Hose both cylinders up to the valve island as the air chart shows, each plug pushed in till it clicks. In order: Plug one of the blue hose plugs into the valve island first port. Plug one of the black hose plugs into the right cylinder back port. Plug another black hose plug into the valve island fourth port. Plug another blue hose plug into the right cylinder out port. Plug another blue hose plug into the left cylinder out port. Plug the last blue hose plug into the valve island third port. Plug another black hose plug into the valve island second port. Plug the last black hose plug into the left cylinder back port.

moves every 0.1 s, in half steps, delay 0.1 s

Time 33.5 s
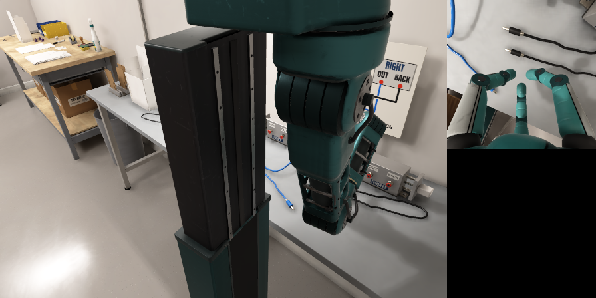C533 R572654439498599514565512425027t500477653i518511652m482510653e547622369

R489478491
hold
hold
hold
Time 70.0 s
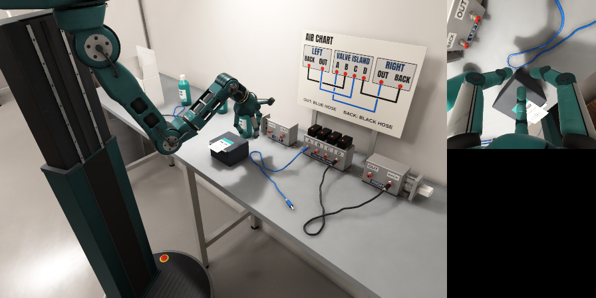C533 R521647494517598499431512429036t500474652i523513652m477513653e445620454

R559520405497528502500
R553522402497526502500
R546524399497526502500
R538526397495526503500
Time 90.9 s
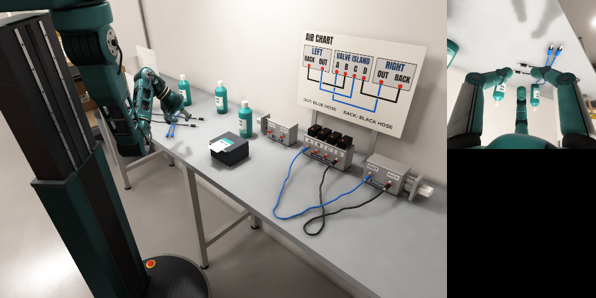C533 R444643535513584553415482550036t500474653i523513652m477513653e418625457

B530501558
B523501544
B512500524
hold
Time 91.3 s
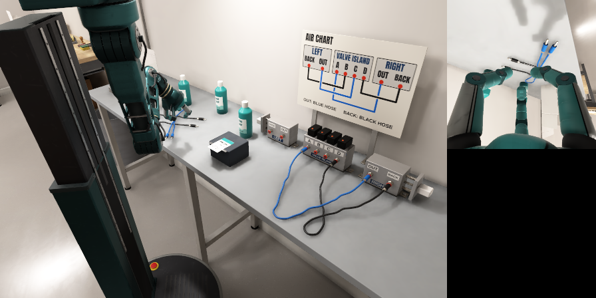C533 R441643542504584554408481535036t500474653i523513652m477513653e428625460

R496498498
hold
hold
hold
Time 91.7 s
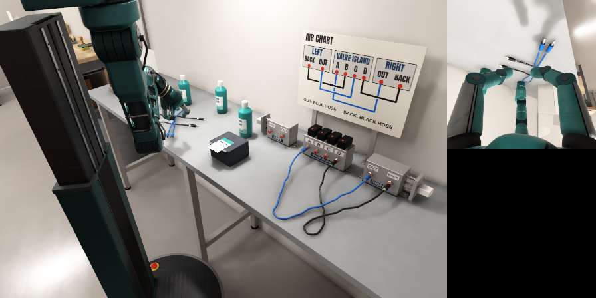C533 R439642542503584555408482534036t500474653i523513652m477513653e428625460

hold
hold
R498500498
hold
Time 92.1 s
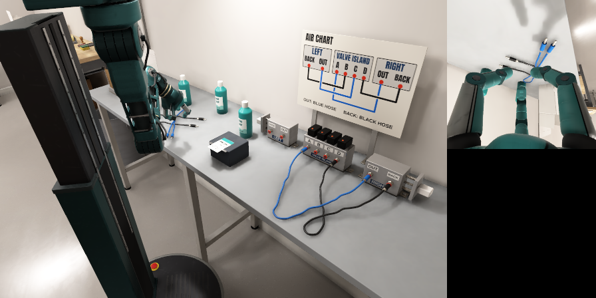C533 R440643542503584555408481534036t500474653i523513652m477513653e428625460

hold
E497500
E480500
E450500
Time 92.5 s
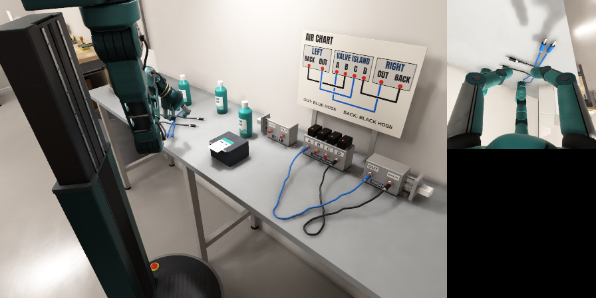C533 R440643542503584555408481534036t500474653i523513652m477513653e428625460

E415500
E388500
E375500
E380500
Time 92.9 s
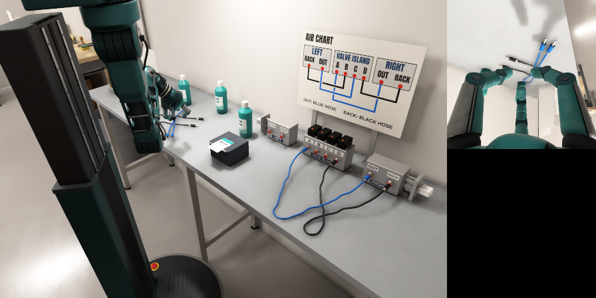C533 R440643542503584555408482534036t500474653i523513652m477513653e428625460

E402500
E437500
hold
hold
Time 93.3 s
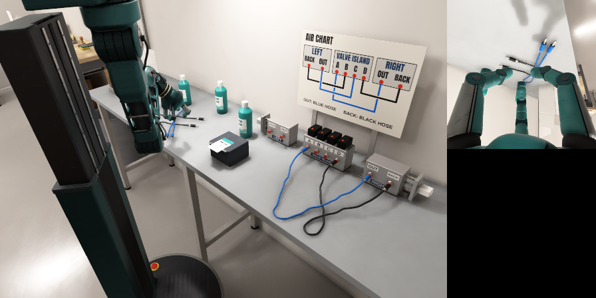C533 R440643542503584555408482534036t500474653i523513652m477513653e428625460

hold
hold
hold
hold
R488512511490492499500
